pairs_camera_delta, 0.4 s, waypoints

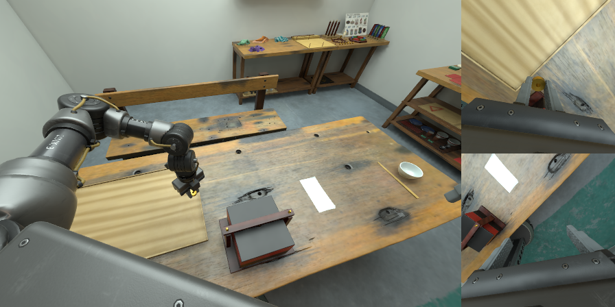R 549 107 361, 0 67 74, 96 20 -18, 110. L -155 161 697, 0 66 75, 68 -55 49, 25. Base. Head 16 48. Camera 1549, 0 -67 -74

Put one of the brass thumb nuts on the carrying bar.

R: position x=+1 y=+1 z=+0 rotation rx=+0.0 ry=+0.0 rz=+0.0 | L: position x=+113 y=+46 z=-111 rotation rx=-0.4 ry=-19.8 rz=-22.2 grip=-25 | base forward=+0 left=+0 turn_left=+0.0
